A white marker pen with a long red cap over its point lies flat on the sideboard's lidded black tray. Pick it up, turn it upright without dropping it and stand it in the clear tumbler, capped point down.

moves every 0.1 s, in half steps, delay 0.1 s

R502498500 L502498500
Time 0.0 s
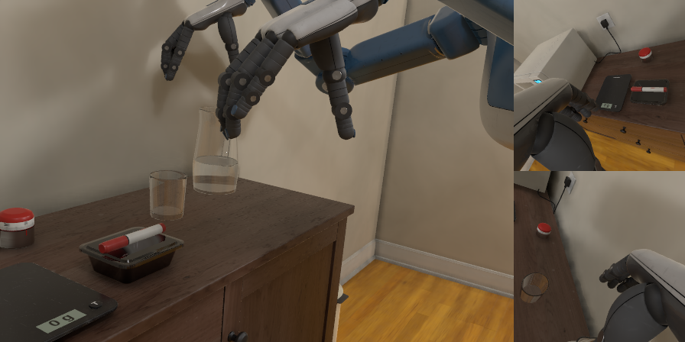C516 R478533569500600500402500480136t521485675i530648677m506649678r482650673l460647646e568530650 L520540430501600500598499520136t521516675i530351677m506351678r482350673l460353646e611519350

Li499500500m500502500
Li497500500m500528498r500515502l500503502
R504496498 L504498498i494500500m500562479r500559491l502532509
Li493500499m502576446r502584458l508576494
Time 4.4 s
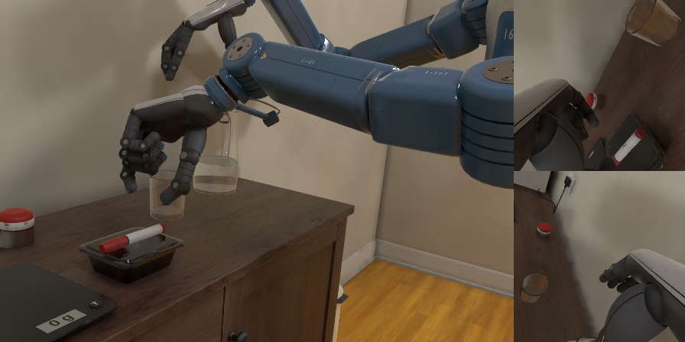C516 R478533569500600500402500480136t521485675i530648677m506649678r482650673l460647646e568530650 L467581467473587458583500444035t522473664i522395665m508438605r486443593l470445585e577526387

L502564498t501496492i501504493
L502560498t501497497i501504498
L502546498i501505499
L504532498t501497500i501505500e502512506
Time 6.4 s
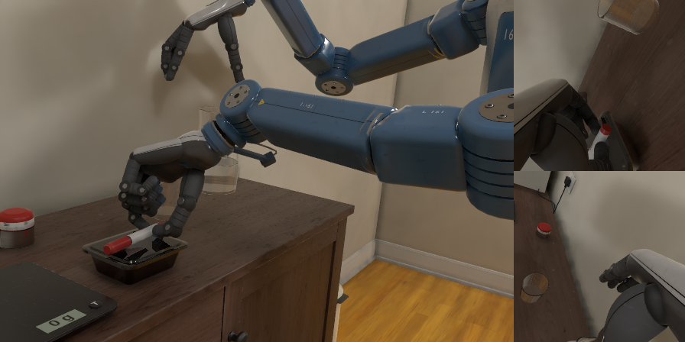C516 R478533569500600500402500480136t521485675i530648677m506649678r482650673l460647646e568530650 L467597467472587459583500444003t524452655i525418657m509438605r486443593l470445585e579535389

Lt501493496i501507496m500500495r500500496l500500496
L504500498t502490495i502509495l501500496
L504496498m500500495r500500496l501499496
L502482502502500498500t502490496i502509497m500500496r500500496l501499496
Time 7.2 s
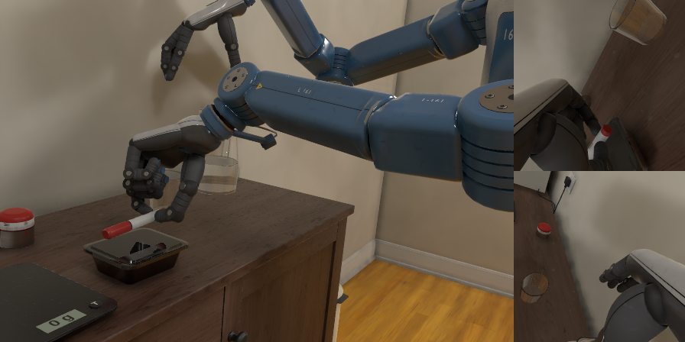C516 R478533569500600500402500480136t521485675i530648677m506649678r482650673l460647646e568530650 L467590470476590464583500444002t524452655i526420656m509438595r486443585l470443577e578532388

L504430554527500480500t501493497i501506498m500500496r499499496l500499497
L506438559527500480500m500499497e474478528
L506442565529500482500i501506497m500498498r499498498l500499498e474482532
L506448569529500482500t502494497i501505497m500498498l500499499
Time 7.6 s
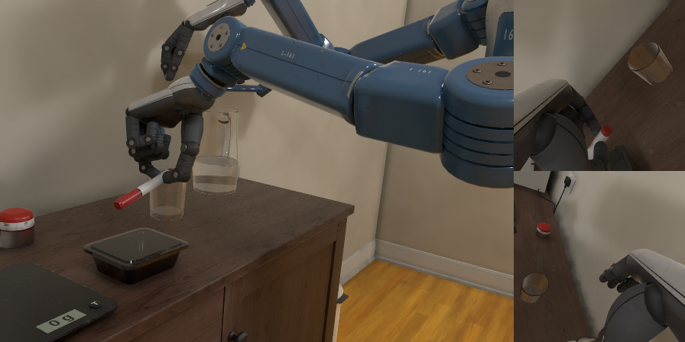C516 R478533569500600500402500480136t521485675i530648677m506649678r482650673l460647646e568530650 L469576483489598482583499444002t524452655i526420656m509438590r486442581l469442573e574527392

L505452572527500482500i501504498r500498499l500499499
L505456574527500482500t501496498i500503499r500498499
L505460576527500482500
L505466574527500482500t501495498
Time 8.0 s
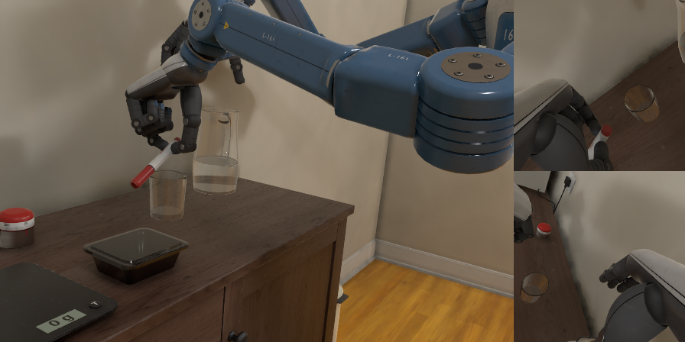C516 R478533569500600500402500480136t521485675i530648677m506649678r482650673l460647646e568530650 L470567500502600502583499444003t524452655i526419656m509436589r486439579l469440572e569526400

L505468576527500484500
L503472574529498484500
L503474574529498482500
L502480568529500482500t501494498i501504498e488510555
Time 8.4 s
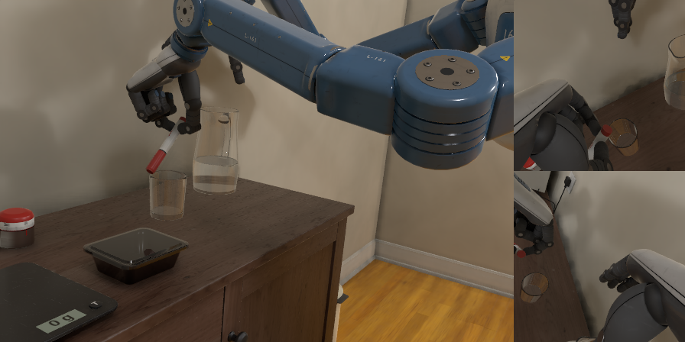C516 R478533569500600500402500480136t521485675i530648677m506649678r482650673l460647646e568530650 L470561517516596522583499444003t524452655i526419656m509436589r486439579l469440572e565527411

L500482566529500482500t501495498
L496488556531498482500t501494497i501505497
L497492548531498482500t502493497i501506497
L494496534531498480500t502492497i501507497
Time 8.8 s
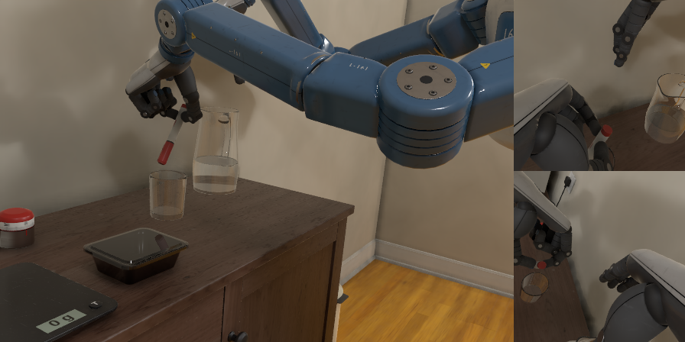C516 R478533569500600500402500480136t521485675i530648677m506649678r482650673l460647646e568530650 L470557532529586542583499444003t524452655i526420656m509436589r486439579l469440572e563530422

L492498524531498480500i501506497
L491504509529498482500t501492496
L490506499525498486500t501491496i501507497
L492504493519498489500t502490495i502508496
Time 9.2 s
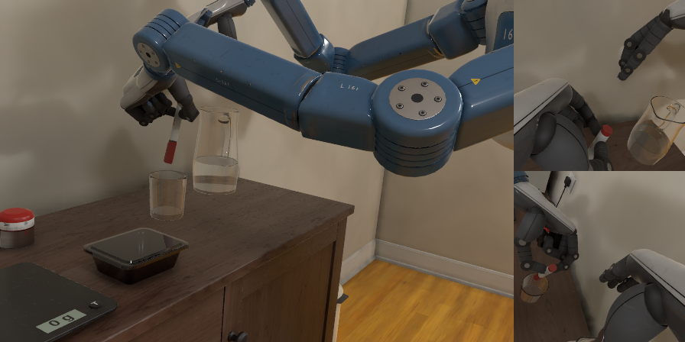C516 R478533569500600500402500480136t521485675i530648677m506649678r482650673l460647646e568530650 L468557537540571559583500444003t524452655i526420656m509436589r486439579l469440572e564535430

L496502494512500493500
L500498496t502488495i502510496
hold
Lt502489496i501509496
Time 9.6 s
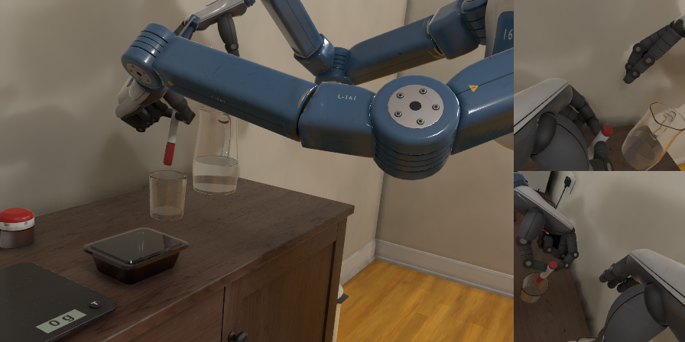C516 R478533569500600500402500480136t521485675i530648677m506649678r482650673l460647646e568530650 L467557537543564564583500444003t524452654i527420656m509436589r486439579l469440572e564537433

Lt502493497i501506497
L504498496t501494498i500504498
L504510496
L504528496
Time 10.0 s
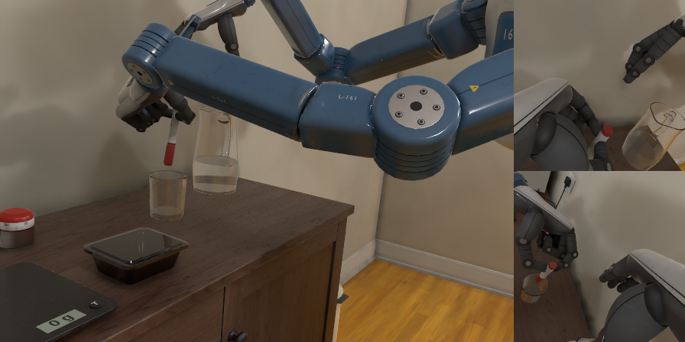C516 R478533569500600500402500480136t521485675i530648677m506649678r482650673l460647646e568530650 L467558537543564564583500444003t524452655i526420656m509436589r486439579l469440572e564537432

L506550498
L506568498
L504572498t502494497i501505498e505516518
L504568498t502493497i501506498e499502510
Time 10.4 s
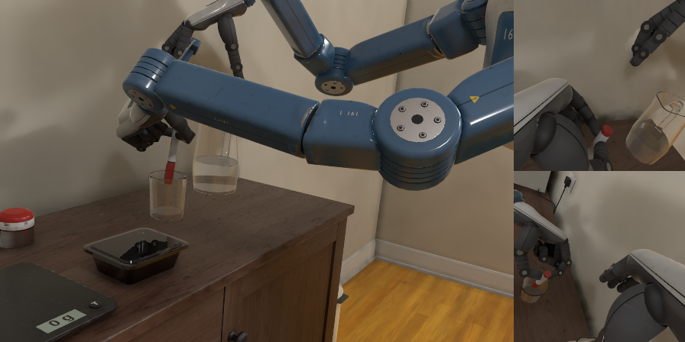C516 R478533569500600500402500480136t521485675i530648677m506649678r482650673l460647646e568530650 L468570536543564564583500444003t524452655i526420656m509436589r486439579l469440572e566541434

L502554498t502492496i501507497e497496510
L502542496t502490496i502508496
L504528498t502489495i502509495
L504516498t502488495i502510495e497496510
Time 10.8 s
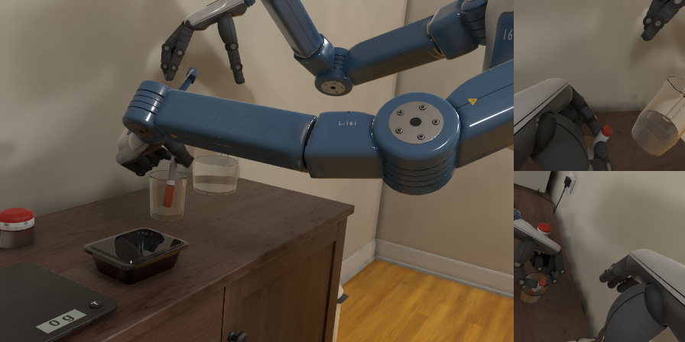C516 R478533569500600500402500480136t521485675i530648677m506649678r482650673l460647646e568530650 L468581536543564564583500444003t524452655i526420657m509436589r486439579l469440572e567543435

L502506498t502489495i501509495e493490508
L502502496t502491496i501507497e493490510
Lt501490495i501508496
Lt501489495i502509496
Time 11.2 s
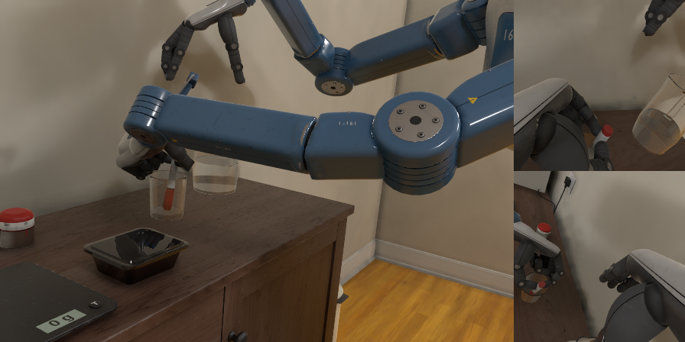C516 R478533569500600500402500480136t521485675i530648677m506649678r482650673l460647646e568530650 L468583537543564564583500444003t525452655i526420656m509436589r486439579l469440572e566542434

Lt501490496i502508496
Lt500496499i500504499
L502498496t500501500i499500500
L502498494i500499500
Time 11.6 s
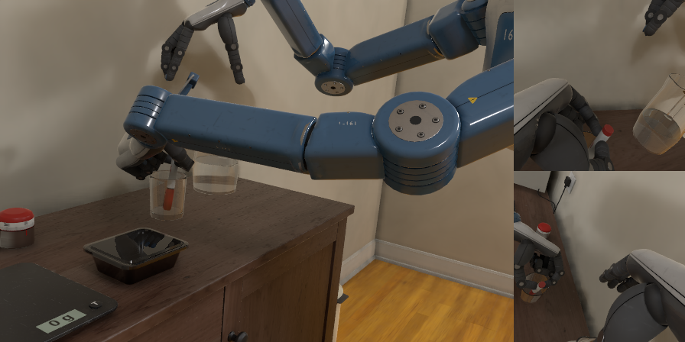C516 R478533569500600500402500480136t521485675i530648677m506649678r482650673l460647646e568530650 L468583537543564564583500444003t525452655i526420657m509436589r486439579l469440572e567542434

L502498494t500501500i500499500
L500494494t500501500i500499500
L500490494t500503500i500497500
L497484490t500506500i499492500m500501503r500501502l500501502
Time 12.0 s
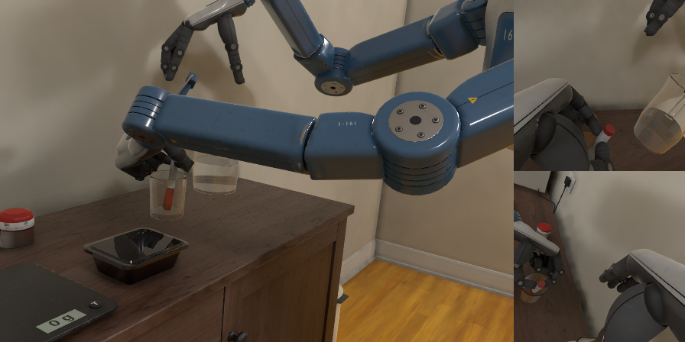C516 R478533569500600500402500480136t521485675i530648677m506649678r482650673l460647646e568530650 L467582536543564564583500444005t525454655i526418657m509436589r486439579l469440572e567542434

L493474484t499508500i499489500m500501508r500502506l501502505
L482450469t498509500i498489500m500501508r500502505l502504506
L475424454t498510501i498489499m500500509r500502509l501501505
L469404448t497510506i498490503m500500508l500500505
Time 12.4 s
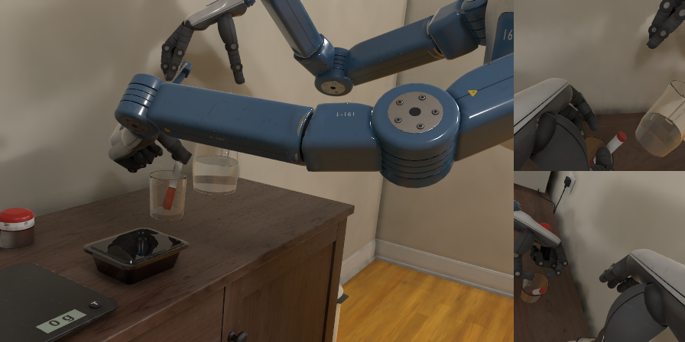C516 R478533569500600500402500480136t521485675i530648677m506649678r482650673l460647646e568530650 L464576531543564564583500444020t524463655i524406657m509437597r486441585l470444577e565539433

L473402454t495510512i498490509m500501507r500501506l500500504
L482420467t498509516i498490515
L491446479t500508514i499491517r500500503l500500502
L499472490t502508509i500493511m500500501l501500502
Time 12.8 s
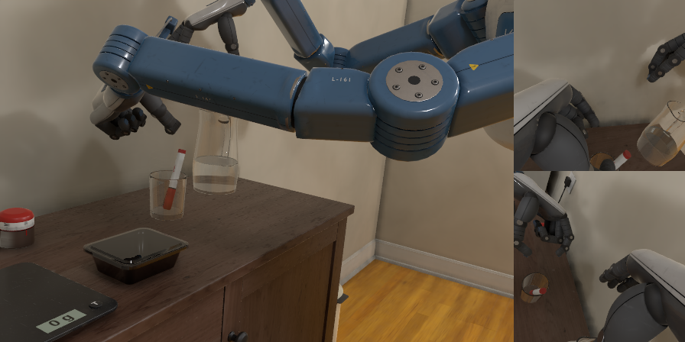C516 R478533569500600500402500480136t521485675i530648677m506649678r482650673l460647646e568530650 L459558523543564564583500444040t520476670i521391670m509438605r486443592l469444582e561529430

Lt501503503i500496505
Lt502501501i500498501l501501501
Lt501501501l500501501
hold
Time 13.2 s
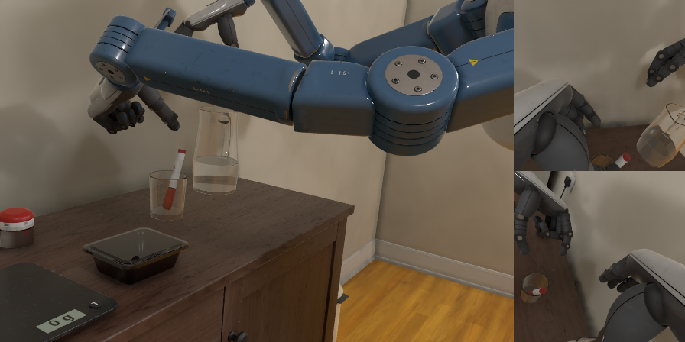C516 R478533569500600500402500480136t521485675i530648677m506649678r482650673l460647646e568530650 L458556522543564564583500444048t522481676i521385678m509438605r486443594l470444584e560527429

Lt499501500
hold
hold
Lt499500500
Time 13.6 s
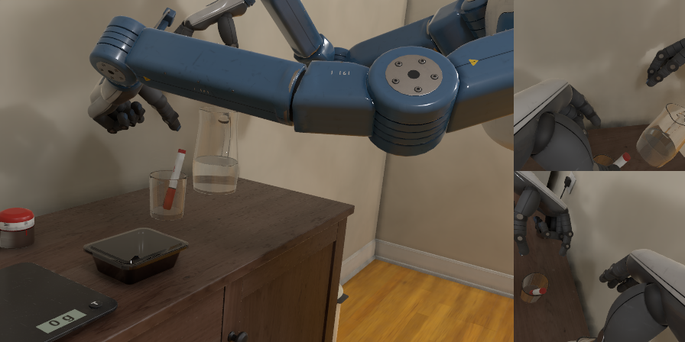C516 R478533569500600500402500480136t521485675i530648677m506649678r482650673l460647646e568530650 L458556522543564564583500444049t522482677i521385678m509438605r486443594l469445584e561528429

hold
hold
hold
hold
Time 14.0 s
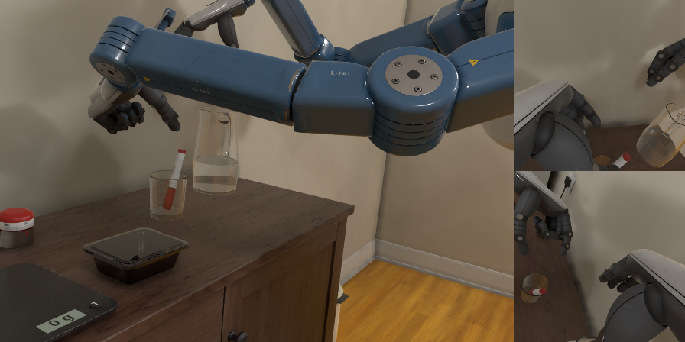C516 R478533569500600500402500480136t521485675i530648677m506649678r482650673l460647646e568530650 L458556522543564564583500444049t521482677i521385678m509438605r486443594l469445584e560528429

hold
hold
hold
hold
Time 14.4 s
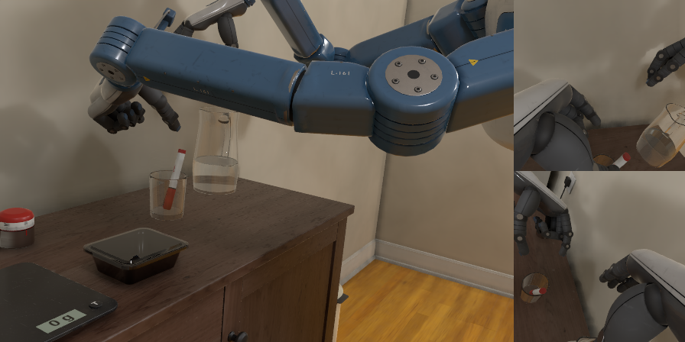C516 R478533569500600500402500480136t521485675i530648677m506649678r482650673l460647646e568530650 L458556522543564564583500444049t521482677i521385678m509438605r486443594l469445584e560528429

hold
hold
hold
hold
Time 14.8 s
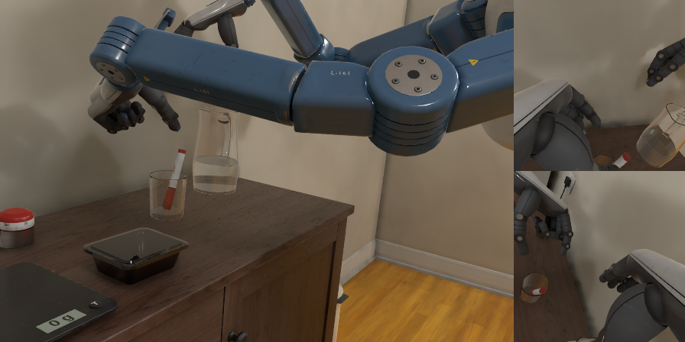C516 R478533569500600500402500480136t521485675i530648677m506649678r482650673l460647646e568530650 L458556522543564564583500444049t521482677i521385678m509438605r486443594l469445584e560528429

hold
hold
hold
hold
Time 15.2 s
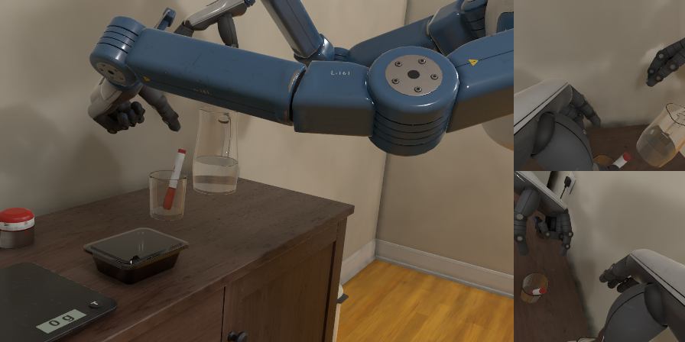C516 R478533569500600500402500480136t521485675i530648677m506649678r482650673l460647646e568530650 L458556522543564564583500444049t521482677i521385678m509438605r486443594l469445584e560528429

done
